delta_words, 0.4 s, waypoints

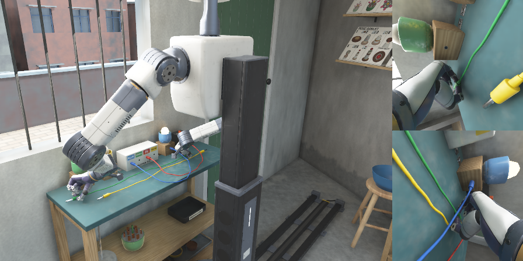R -41 708 1549, 44 79 43, -70 0 71, 2, tips 18 34 106, 18 58 108, 6 44 69, -10 40 61, -21 40 55. L -504 708 1094, -44 79 -43, 69 0 -72, 2, tips 18 -34 106, 18 -58 108, 6 -43 70, -10 -40 62, -21 -40 56. Base. Camera 711, 0 34 94, 100 -1 0

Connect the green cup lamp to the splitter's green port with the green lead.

R right 4 up 31 near 9 tipaway 0 close 2t500508496i502491496m500500495r500501496l500501497 L right 9 up 32 near 3 tipaway 0 close 2t500494497i501506497m500500496r500500497l500500497 B500500500
